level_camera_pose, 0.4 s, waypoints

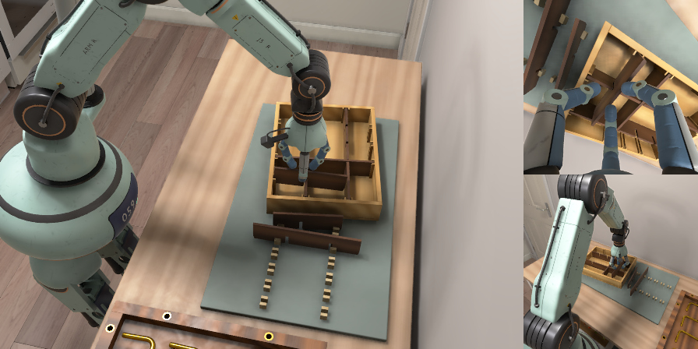R 89 908 866, 0 100 0, 8 0 100, 33, tips 0 -24 147, 22 13 147, -21 12 147. Base. Camera 1024, 0 73 68, 100 0 0
R522727466500600500508500600033t500500500i500500500m500500500 B500500500

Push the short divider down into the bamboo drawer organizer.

R522728467500600500508500600033m499500501
